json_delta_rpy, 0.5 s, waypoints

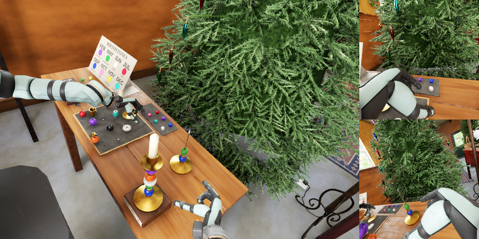R 432 -174 184, 0 93 -37, 100 0 0, 61, tips 13 -11 103, 13 89 104, 5 36 63. L 517 214 119, 35 -56 -75, -85 -53 0, 28, tips 13 -11 105, 13 -67 106, 6 -36 62. Base. Camera 172 -323 662, 56 52 -64, 76 -63 15

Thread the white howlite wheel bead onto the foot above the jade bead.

{"right": {"position": {"x": -0.2, "y": 0.6, "z": 0.2}, "thumb": {"thumb_x": -0.2, "thumb_y": 0.3, "thumb_z": 0.1}, "index": {"index_x": 0.6, "index_y": 0.2, "index_z": 0.4}, "middle": {"middle_x": 0.0, "middle_y": 0.0, "middle_z": -0.1}}, "left": {"position": {"x": -34.5, "y": 86.3, "z": -78.1}, "rotation": {"roll": 0.4, "pitch": 0.4, "yaw": -2.6}, "grip": 0.39, "thumb": {"thumb_x": 0.1, "thumb_y": 3.0, "thumb_z": -0.1}, "index": {"index_x": 0.2, "index_y": -2.4, "index_z": -0.1}, "middle": {"middle_x": 0.0, "middle_y": 0.0, "middle_z": 0.1}}, "base": {"forward": 0.1, "left": -0.1, "turn_left": 0.0}}
